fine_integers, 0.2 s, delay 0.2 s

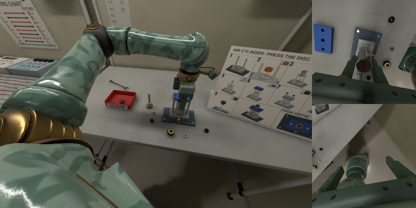R 464 -227 263, 0 0 -100, 0 -100 0, 110. L 495 188 89, 0 0 -100, -85 -53 0, 39. Base. Head 42 44. Camera 182 55 395, 54 48 -69, 67 -75 0
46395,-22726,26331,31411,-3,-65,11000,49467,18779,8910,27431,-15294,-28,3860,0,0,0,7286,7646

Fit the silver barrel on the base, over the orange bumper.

46392,-22724,26332,31411,-4,-64,11000,49510,18775,7997,27423,-15309,-7,2850,-22,1,0,7283,7645
